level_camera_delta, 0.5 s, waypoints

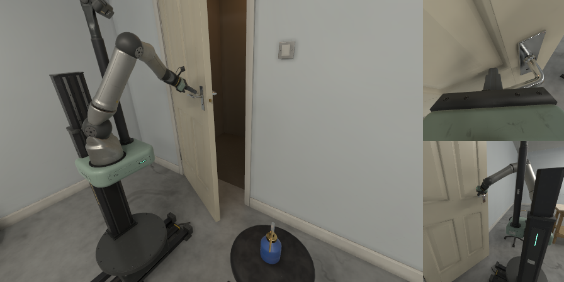R -124 233 1264, 73 57 37, 25 28 -93, 0. Base. Camera 1269, -3 42 91, 100 6 0

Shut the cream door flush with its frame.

R532518517499497499501
